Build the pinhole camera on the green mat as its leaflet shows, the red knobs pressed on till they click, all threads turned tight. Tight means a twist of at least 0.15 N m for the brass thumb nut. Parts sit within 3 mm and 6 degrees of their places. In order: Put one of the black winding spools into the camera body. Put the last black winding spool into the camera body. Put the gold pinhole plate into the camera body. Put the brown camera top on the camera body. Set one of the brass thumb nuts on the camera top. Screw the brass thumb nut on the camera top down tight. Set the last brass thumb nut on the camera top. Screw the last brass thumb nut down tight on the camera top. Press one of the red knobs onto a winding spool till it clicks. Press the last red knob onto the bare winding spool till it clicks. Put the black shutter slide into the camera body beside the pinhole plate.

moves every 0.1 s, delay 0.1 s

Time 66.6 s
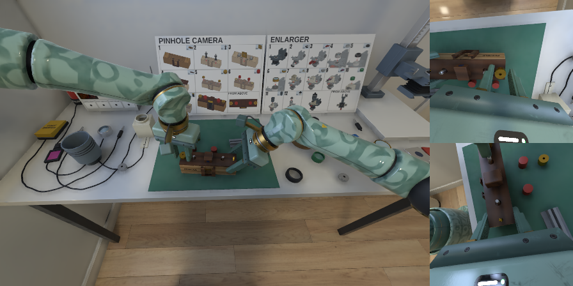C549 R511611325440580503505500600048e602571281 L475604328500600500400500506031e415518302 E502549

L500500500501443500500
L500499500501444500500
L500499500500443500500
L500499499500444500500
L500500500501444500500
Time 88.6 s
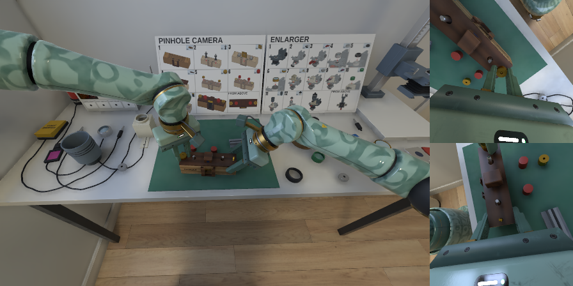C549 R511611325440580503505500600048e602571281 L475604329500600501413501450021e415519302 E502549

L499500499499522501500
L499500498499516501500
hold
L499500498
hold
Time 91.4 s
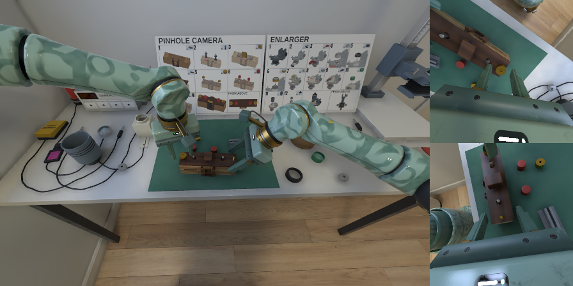C549 R513604325439580503506500600061e605567281 L475601328504600497408503460049e411520301 E502549

R484481524500502498491 L500502498491473488508
R471490535500502497500 L501502498490472487500
R464496542500503497496 L502502498490472487509
R460499544500504497500 L501502499490472487500
R461501543501504497500 L501501499491473487500
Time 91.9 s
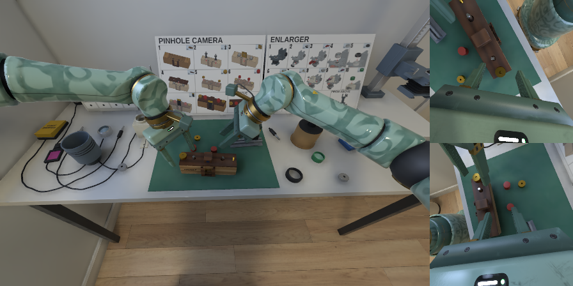C549 R501597342443582505510501600043e585561295 L475602327531594488441509420066e399530297 E502549

R466506535501503497500 L501501500491473487500
R473512526501503497500 L501501500490473487500e478515485
R481520516 L501501500490474487500
R488526507 L502502500492477489500
R492525502 L504511500495486493500
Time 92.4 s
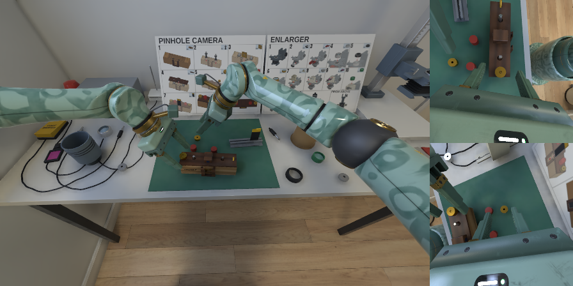C549 R487604357447585507514500599043e565560300 L475603328557582494489501401066e388538290 E502549

R495518501 L507519499
R498509501 L507519499
L505513499
R500500499 L502506499
L501502499
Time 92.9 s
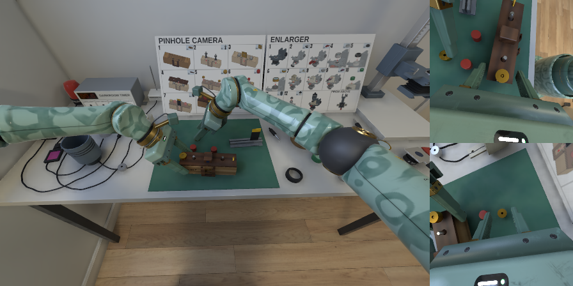C549 R485610357447584508514500599043e562562299 L478611328561579497496499400066e389543291 E502549

hold
L500500499
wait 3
R499502500
R498506500500500500494
R497510500
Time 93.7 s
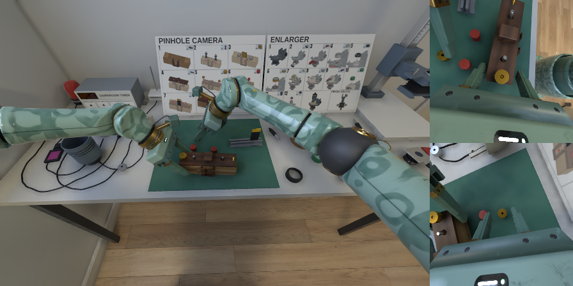C549 R485611357447584508514500599043e561563299 L478612328560580497496499400066e390543291 E502549

R497511500
R497509500
R498507500500501500500
R499504499
hold
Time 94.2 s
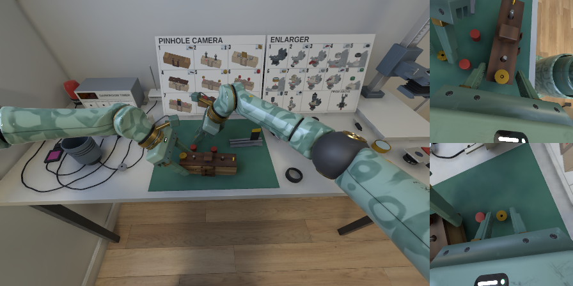C549 R483616357447584508514500599037e559565298 L478612328560580497496499400066e390543291 E502549

hold
hold
R500499500500500500463
hold
hold
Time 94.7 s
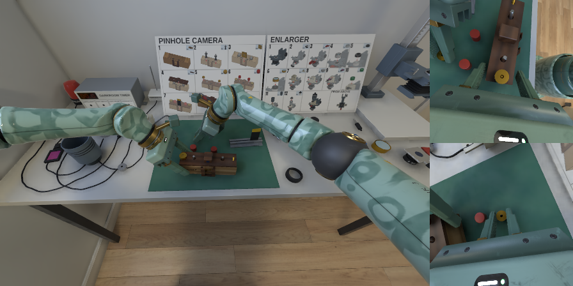C549 R483617357447584508515500599021e559564298 L478612328560580497496499400066e390543291 E502549

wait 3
R501494499
R502487498
R505480494500502501500
R510475489500506501500
R521475479500512500500e542502495
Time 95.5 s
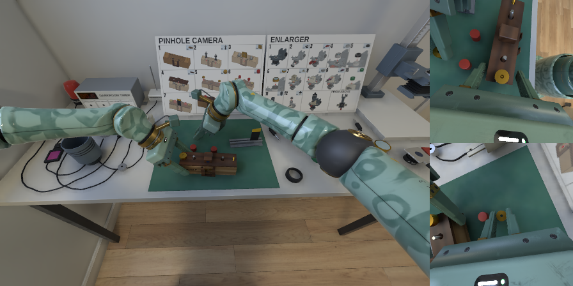C549 R485611356447584509517500598021e566563298 L478612328561580497496499400066e390543291 E502549

R529478470499516500500
R534479465499519500500
R536479463499520500500
R536480463499520500500
R536481463499520500500
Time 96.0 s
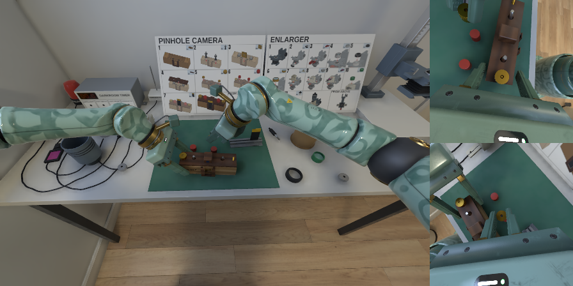C549 R501599340453584527548499588021e592563291 L478612328561580497496499400066e390543291 E502549

R532485468499519500500
R526490474499516500500
R516500484499509499500
R507507492
R502506498
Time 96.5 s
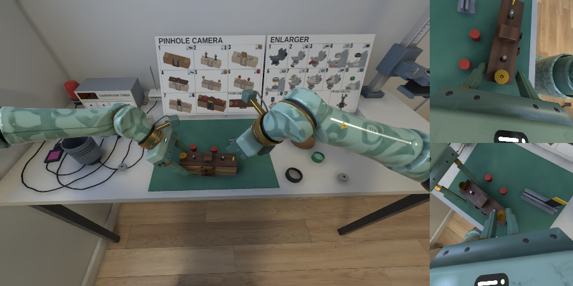C549 R514594327461584537569500572021e603562285 L478612328561580497496499400066e389543291 E502549

R501502499500500500500
hold
hold
hold
R500501500
R499503499
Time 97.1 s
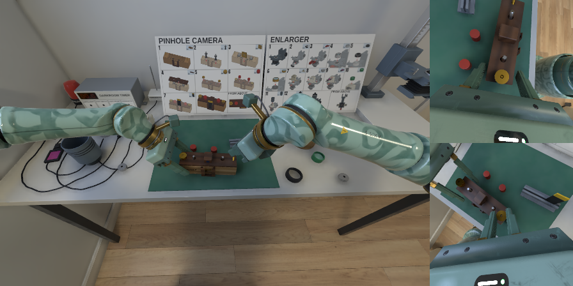C549 R514595326461584537569500572021e603562284 L478612328560580497496499400066e390543291 E502549

R499505499
R499505499500501500500
R500505499
R500505499
R500505499
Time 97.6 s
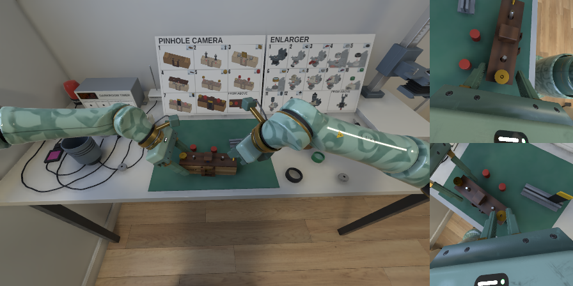C549 R514598326462584538570500572021e603564284 L478612328560580497496499400066e390543291 E502549

R500505499
R500505500
R500505500
R500505500501500500500
R500505500
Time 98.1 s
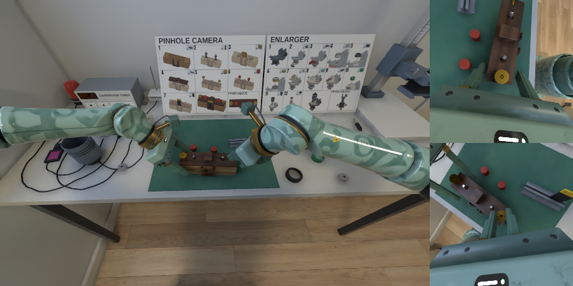C549 R514601326462584538570500572021e603566283 L478612328560580497496499400066e390543291 E502549

R500505499
R500503499
hold
hold
R500501499500500500510
hold
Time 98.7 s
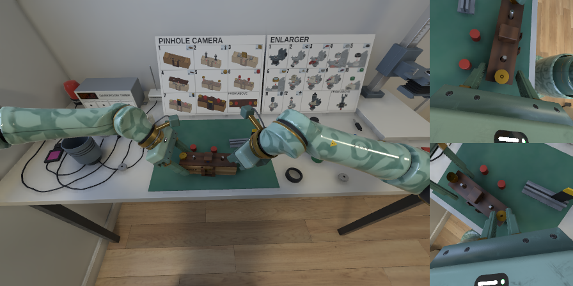C549 R514603326462584538570499572021e603566283 L478612328560580497496499400066e390543291 E502549

hold
hold
R500499500499499498500 L500498500501499500460
R500500500497498496500 L501497502501499500460
R500501499494496492500 L501497503501499500460
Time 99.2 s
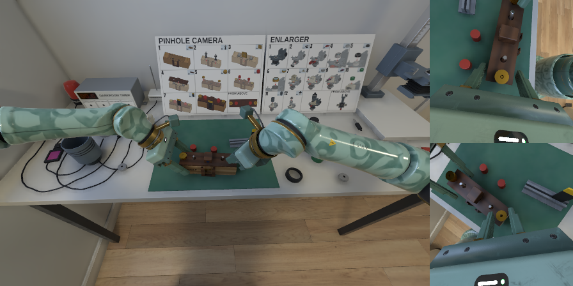C549 R514603326464586536569499573031e602565284 L478611328560580498497500400049e389543291 E502549

R501501498491493488500 L501498502501500499460
R501500498489492485500 L500498500500500499460
R501500498488491483500 L500499499500499500460
R501500498488491483500
R502500499488491483500 L500499500
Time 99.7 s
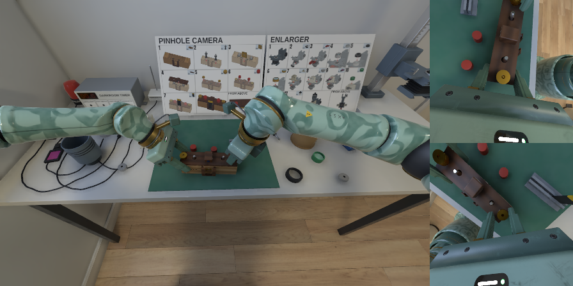C549 R515604325485598513557498582031e591554294 L478611328561580499498500400049e390543291 E502549

R502500499489492485500
R501499499492494489500
R501499499495497493500
R501499499498499497500
hold
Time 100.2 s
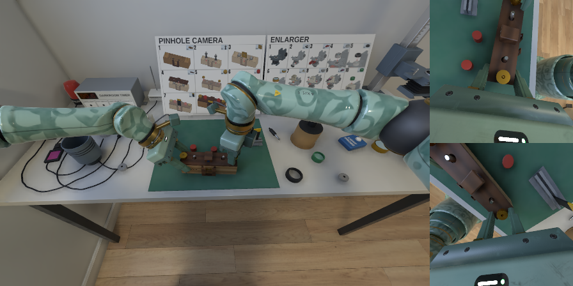C549 R515604325502600499549500587031e582547299 L478611329561580498498500400049e390543291 E502549

hold
hold
R500500500500512500469
R500500500501526500500
R499500499501539500500
R500500499501547500500e499516498
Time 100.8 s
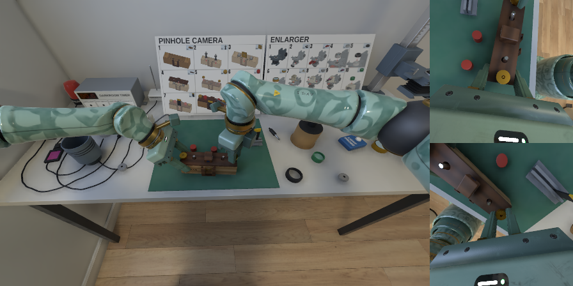C549 R515604325502600500569499572021e582549299 L478611329561580499497500400049e390543291 E502549

R500500499500550500500
R500500499500551500500
R500500499501551500500e499508499
R500500499501551500500
R500500499500551499500e499502500
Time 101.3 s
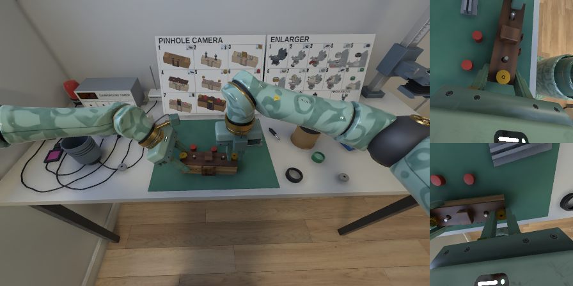C549 R515603325501600500599499488021e581555298 L478611328561580499497500400049e390543291 E502549

R501500499500551499500e498496501
R501500499500550499500
R501500499500551499500e500500500 L500498500500500500500
R501500499500551499500e500496501
R501500499500551499500
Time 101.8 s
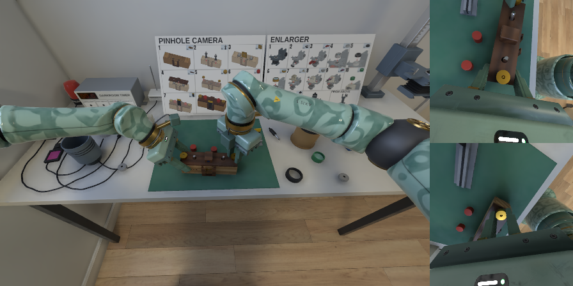C549 R515604325501600499549499413021e581555298 L478611329560580498497500400049e390543291 E502549

R501500499500551499500e499501500 L499499499
R501500499500551499500e500497501 L499499499
R501500499500551499500
R501500499500549500500
R501500499500543500500
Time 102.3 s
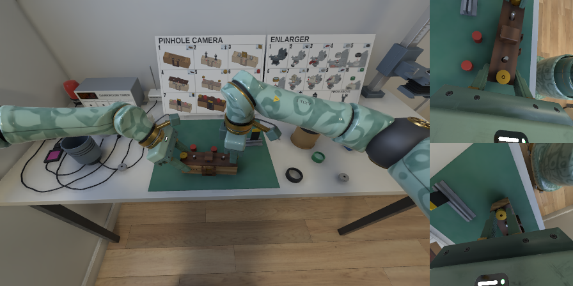C549 R515604325501600499458500409021e581557297 L479611328561580498497500400049e390543291 E502549

R501500499500533500510
R500500499500519499500
R500500499500505499500
R499499499500488500500
R500499499500473500500
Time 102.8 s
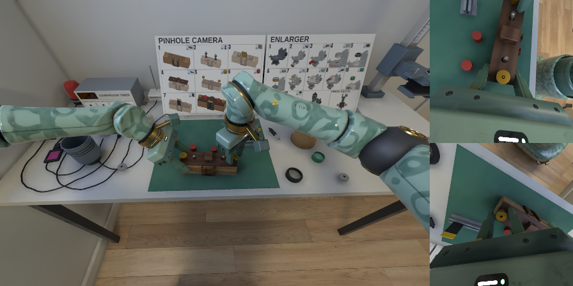C549 R515604325502600499427501431031e580559297 L478611328561580498497500400049e390543291 E502549

R500499500500460500500
R500499500500451500500
R500500499500447500500
R500499499500446500500
R500499499499446500500
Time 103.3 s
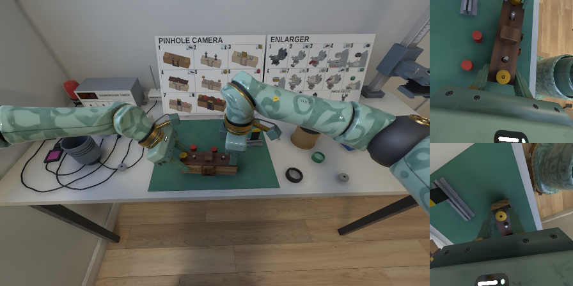C549 R515604325502600500501500400031e581552298 L478611328561580498497500400049e390543291 E502549

R500499499499446500500
R500500499499446500500
R500499499500446500500
R500499500500446501500
R500499500499447501500
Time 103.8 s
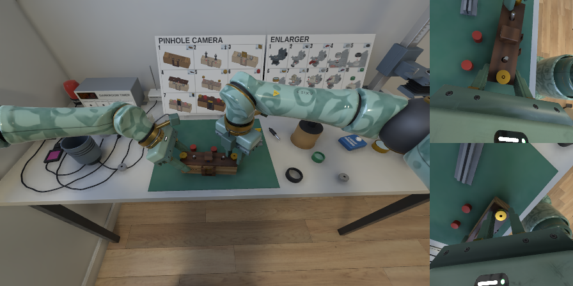C549 R515604325502600500585498447031e582544299 L478611328561580498497500400049e390543291 E502549

R500499500499446500500
R500499499500446500500
R500499499500447500500
R501500499500446500500
R500499500500446501500
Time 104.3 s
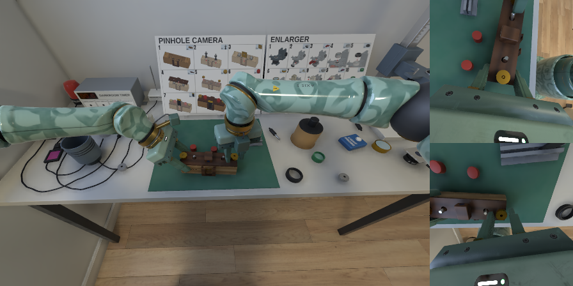C549 R515604325502600499591498542031e581537300 L478611328561580498497500400049e390543291 E502549

R500499500499446501500
R500499499499446500500
R500499499500446500500
R500500499500447500500
R500500499500447500500
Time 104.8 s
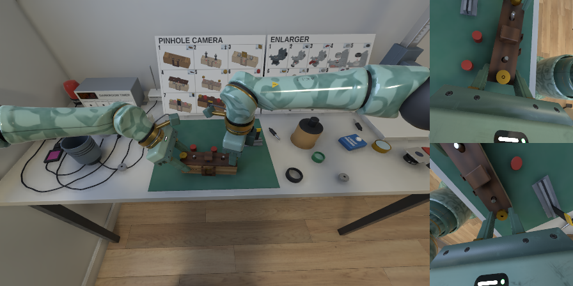C549 R515604325502600500513500599031e580532300 L478611328561580498497500400049e390543291 E502549

R500499499499447500500
R500499500499446500500
R500500499499446500500
R500499499500446501500
R500499499500446501500
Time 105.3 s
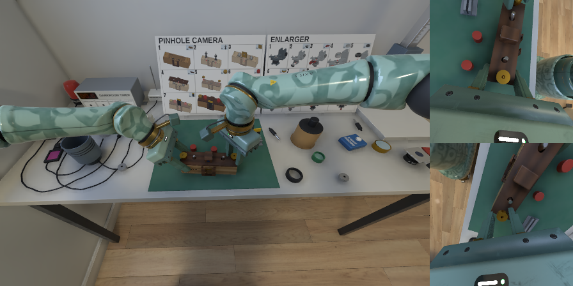C549 R515604325502600499424502565031e579527300 L478611328561580498497500400049e390543291 E502549

R500499500499447500500
R500499500499446500500
R500499499500447500500
R500500499500455500500
R500499500500465500500
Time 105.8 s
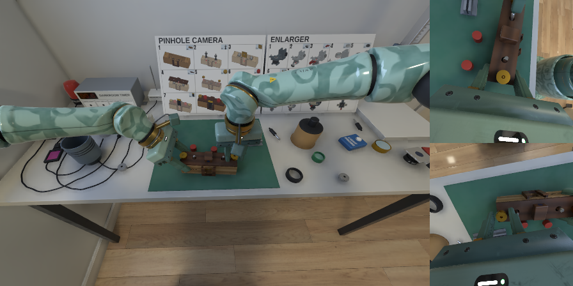C549 R515604325501600500404501474031e577524299 L478611328561580498497500400049e390543291 E502549

R500499500500480500500
hold
hold
hold
R500500499500514500469
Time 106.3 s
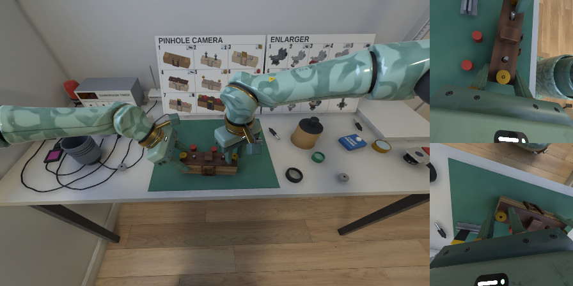C549 R515604325501600500413501451031e577523299 L478611328561580498497500400049e390543291 E502549

R500500499500528500500
R500500499500541500500
R500500499500549500500
R500500499501553500500
R500500499501554499500e502510501
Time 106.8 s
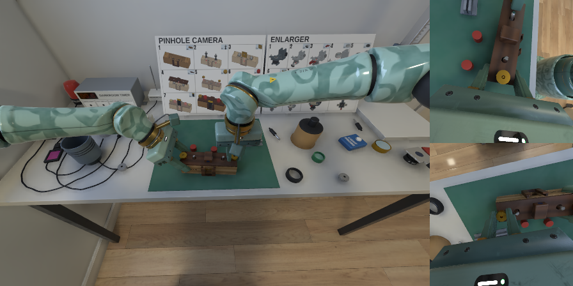C549 R515604325501600499401501514021e578526299 L478611328561580498497500400049e390543291 E502549

R501500499500554499500
R501500499500554500500
R501500499500554500500
R501500499500554499500
R501500499500554499500
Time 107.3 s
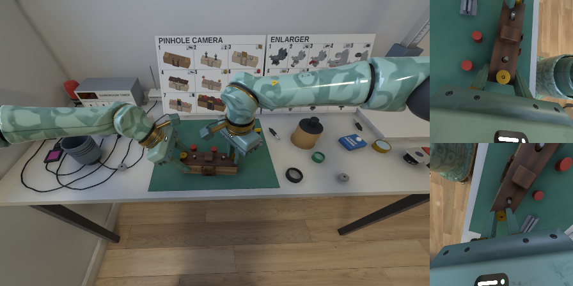C549 R515604325501600500458501591021e580531300 L478611328560580498497500400049e390543291 E502549

R501500499500554499500
R501500499500554499500
R501500499500554499500
R501500499500554499500
R501500499500554500500
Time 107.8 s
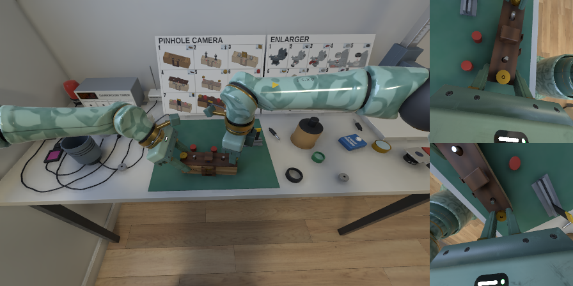C549 R515604325501600499554500584021e581535300 L478611328561580498497500400049e390543291 E502549

R500500499501554500500
R500500499501554499500
R500500499500554499500
R500500499500553500500
R500500499500554499500
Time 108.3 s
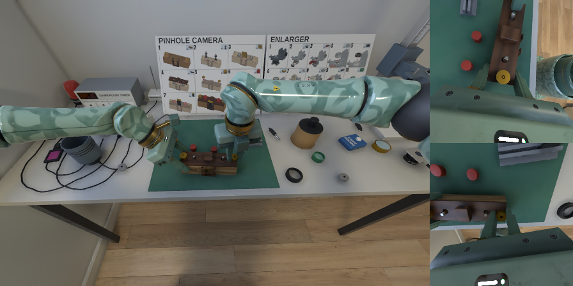C549 R515604325501600499600499500021e582541299 L478611328561579498497500400049e390543291 E502549

R500500499500554499500e500515499
R500500499501553499500
R500499499500554500500
R500499499500554500500
R500500499500554500500
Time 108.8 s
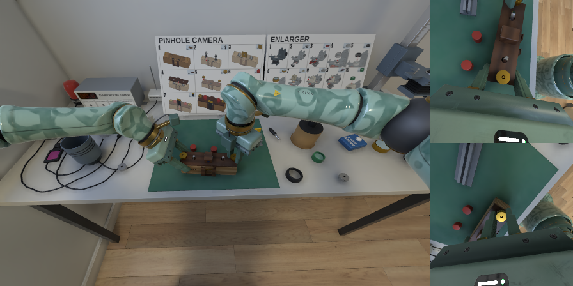C549 R515604325501600499554499416021e582548299 L478611328560580498497500400049e390543291 E502549

R499500499500554500500
R500499499500553500500
R500499499501553500500
R500500500501552499500
R500500500500545500500
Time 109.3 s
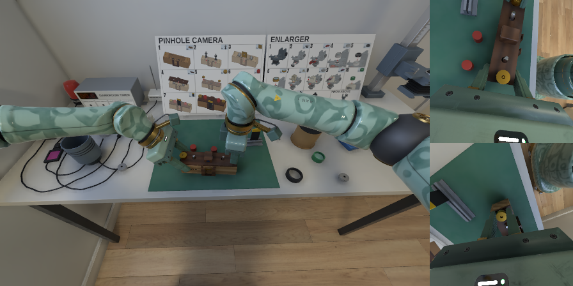C549 R515604325501600500459500409021e581555298 L478611328560580498497500400049e390543291 E502549

R500500499500535500510
R500499499501521500500
R499499499500505500500
R500499500500488500500
R500500500500473500500
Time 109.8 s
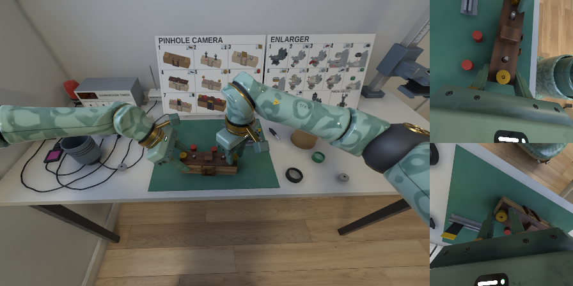C549 R515604325502600499427501432031e580557297 L478611329560580498498500400049e390543291 E502549

R500500499500459500500
R500499499500450500500
R500499499499448500500
R500499499499447500500e501489502
R500499499500446500500
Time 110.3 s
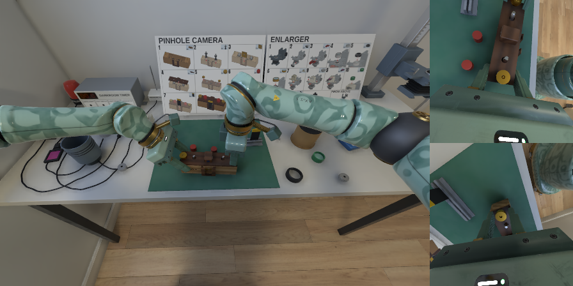C549 R515604325502600499500499400031e581551299 L478611329560580499498500400049e390543291 E502549

R501499499500446500500
R500499500500446500500
R500500499499446500500
R500500499499447500500
R500499499500447500500
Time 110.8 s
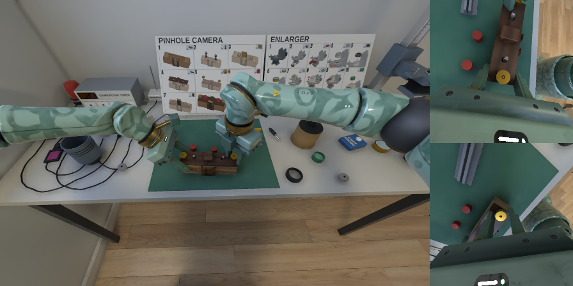C549 R515604325502600499584498446031e582544299 L478611328560580498498500400049e390543291 E502549

R500499499500446500500
R500499499499446500500
R500499500499446500500
R500499500500446501500
R500499499500447501500
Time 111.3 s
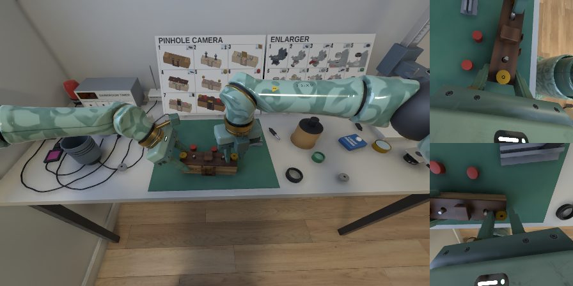C549 R515604325502600499591498542031e581537300 L478611328560580498498500400049e390543291 E502549

R501499499499447500500
R500499499499446500500
R500499500500446500500
R500500499500446500500
R500499499499446500500
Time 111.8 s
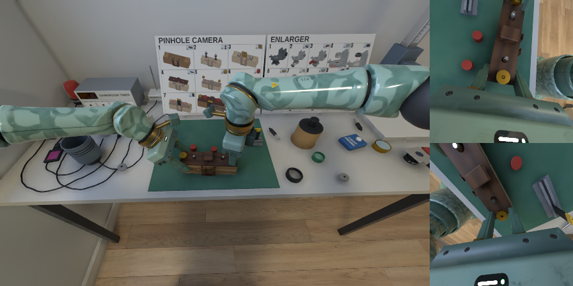C549 R515604325502600500515500599031e580531300 L478611328560580498498500400048e390543291 E502549

R500499499499446500500
R500499500500447501500
R500500499500447501500
R501499499499446500500
R500499499499446500500
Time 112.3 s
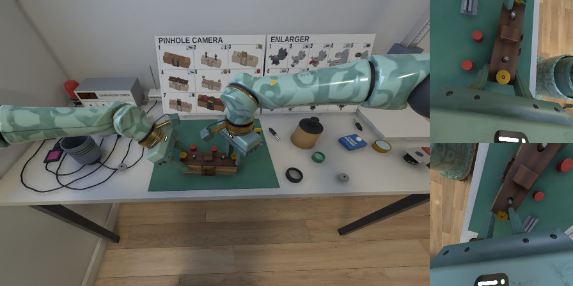C549 R515604325501600500425501566031e579527300 L478611328560580498498500400048e390543291 E502549

R500499500500446500500
R500499500500446500500
R500500499500448500500
R500500499499455500500
R500499499499465500500
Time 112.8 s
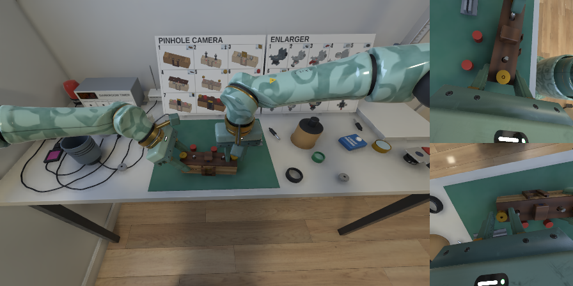C549 R515604325501600500403501475031e577524299 L478611328560580498498500400048e390543291 E502549

R500499499500480500500
hold
hold
hold
hold
R500499500500514500469
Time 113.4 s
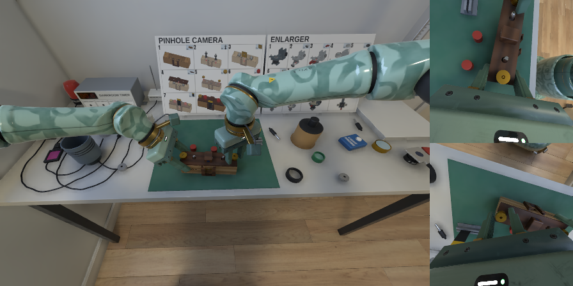C549 R515604325502600499413501451031e577523299 L478611328560580498498500400048e390543291 E502549

R500499500500528500500
R500500499500541500500
R500500499501549500500
R500500499501553499500
R500500499500554499500e504509500
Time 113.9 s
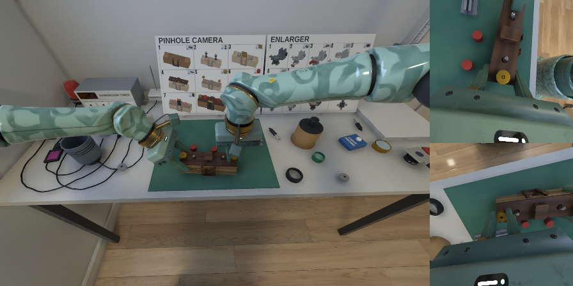C549 R515604325501600500401501515021e578526300 L478611328560580499498500400048e390543291 E502549

R501500500500554499500
R501500500500554499500
R501500499501554499500
R501499499501554499500
R501500499500554500500
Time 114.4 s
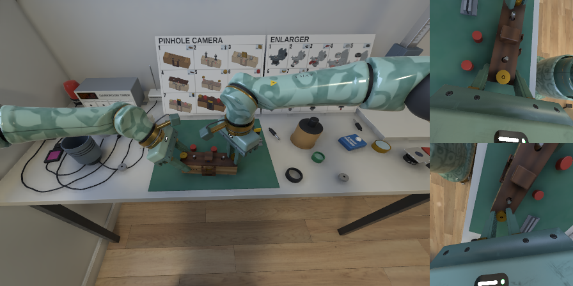C549 R515604325501600500459501591021e580530300 L479611328560580498497500400048e390543291 E502549

R501500499500554500500
R501500499500554499500
R501500499500553499500
R501500499500554499500
R501500498500554499500
